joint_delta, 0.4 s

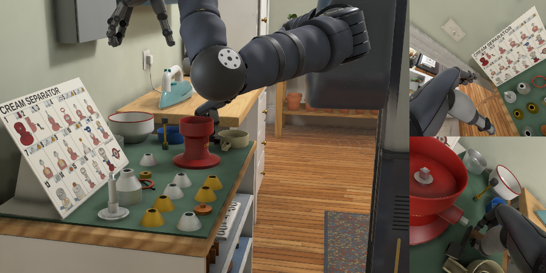R joints 69 73 -103 124 24 -53 80, 458 -296 56, 0 0 -100, 100 -3 0, 5, tips 15 33 124, 16 60 125, 6 45 63, -10 42 56, -22 42 51. L joints 74 51 -29 119 68 -116 46, 486 272 420, 0 1 -100, -100 0 0, 96, tips 15 12 123, 21 -106 124, 4 -106 125, -13 -107 122, -28 -104 102. Torso joints 708. Base. Camera 156 1319 517, 18 -95 -27, -98 -19 0

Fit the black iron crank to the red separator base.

R515524508525527491478495t501518493i503482493m500500500r499499501l500500500 B500500500
